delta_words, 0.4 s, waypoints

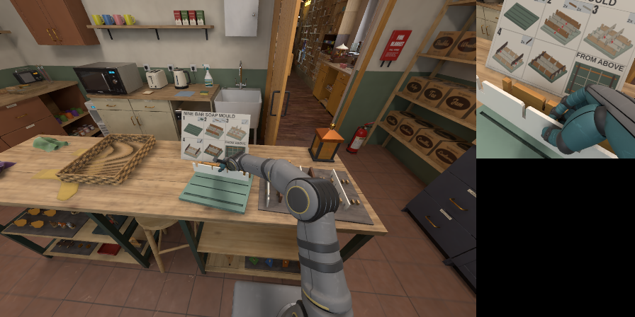R -90 546 583, -54 84 4, 14 4 99, 1, tips 14 34 102, 18 48 103, 3 47 100. Base. Head 5 39. Camera 646, 0 63 78, 100 0 0

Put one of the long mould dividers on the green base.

R right 1 down 12 near 1 tipaway 0 close 1t501505498i500497499m500498499 B500500500 E499500
